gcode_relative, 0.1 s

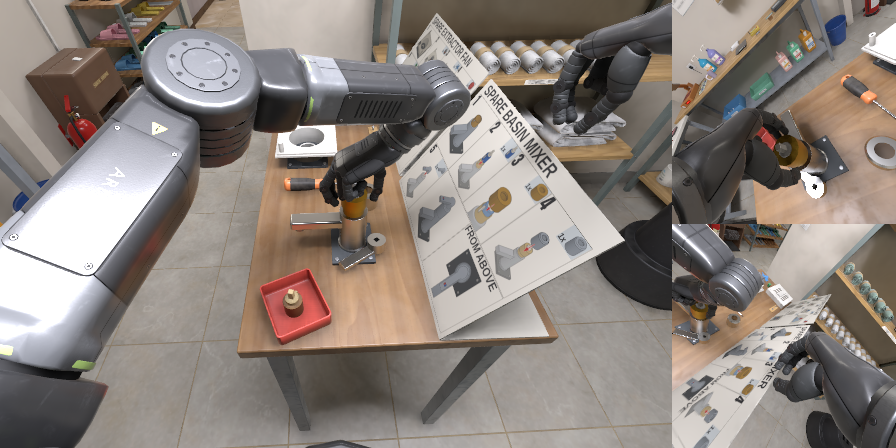R 521 -193 333, 0 0 -100, 87 49 0, 10, tips 15 34 124, 24 60 125, 6 59 125, -10 41 66, -22 39 59. L 520 88 143, 0 0 -100, 28 -96 0, 57, tips 15 -11 124, 23 -83 126, 6 -83 126, -10 -40 66, -21 -39 60. Base. Head 13 46. Camera 85 18 548, 66 16 -74, 23 -97 -1

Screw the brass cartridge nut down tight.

T1 G91 G1 X0.0 Y0.0 Z0.0 A0.0 B0.0 C0.0 S10.1
T2 G91 G1 X0.0 Y0.0 Z0.0 A0.0 B0.0 C0.0 S46.7
T2 M100 (thumb) 0.0 -5.4 0.0
T2 M100 (index) 0.0 4.9 0.0
T2 M100 (middle) 0.0 5.6 0.0
